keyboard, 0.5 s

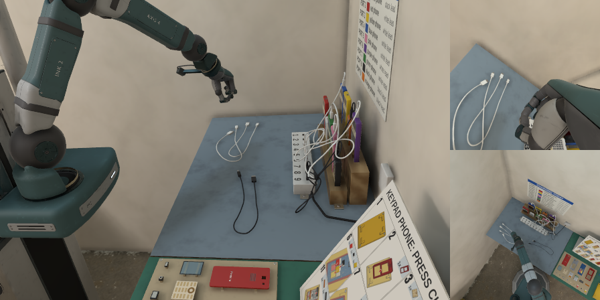R -32 415 1133, 14 98 -10, 55 0 83, 0, tips 17 40 106, 19 52 108, 7 44 67. Base. Camera 606, -5 46 89, 99 11 0

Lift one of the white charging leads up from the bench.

> a9 f51 s23 i1 e3 j1 z10 thumb 0 -13 2 index -2 14 1 middle -1 1 6
